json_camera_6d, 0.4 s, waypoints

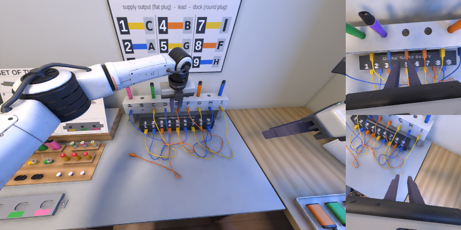R 309 55 359, -19 37 91, 92 -26 30, 26. L 12 -24 567, -3 54 84, 99 -11 11, 21. Base. Head -4 42. Camera 499, 0 -74 -67
{"right": {"position": [0.309, 0.055, 0.359], "rotation": [-0.351, -0.892, 0.285, 0.916, -0.265, 0.301], "gripper": 0.026}, "left": {"position": [0.012, -0.024, 0.567], "rotation": [-0.150, -0.836, 0.527, 0.988, -0.108, 0.109], "gripper": 0.021}, "base": [0.000, 0.000, 0.000], "head": [-0.062, 0.739]}

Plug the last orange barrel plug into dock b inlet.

{"right": {"position": [0.309, 0.055, 0.359], "rotation": [-0.351, -0.892, 0.285, 0.916, -0.265, 0.300], "gripper": 0.026}, "left": {"position": [-0.035, 0.037, 0.508], "rotation": [-0.497, -0.746, 0.443, 0.858, -0.347, 0.378], "gripper": 0.028}, "base": [0.000, 0.000, 0.000], "head": [-0.062, 0.740]}
